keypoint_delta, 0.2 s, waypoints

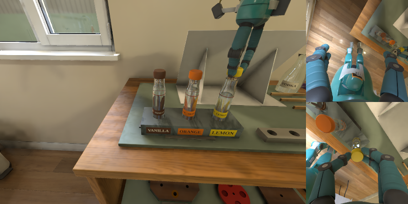R 197 82 293, 2 100 0, 69 -2 72, 21, tips 0 -21 145, 12 17 146, -12 18 146. L -131 -145 215, 0 100 1, 89 0 45, 126, tips 0 75 145, 12 -74 147, -12 -74 147. Base. Head -27 31. Camera 282, 0 52 86, 100 0 0

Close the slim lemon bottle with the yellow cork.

R499503500510500511490500489t500525488i500479492m500479491 L500500500 B500500500
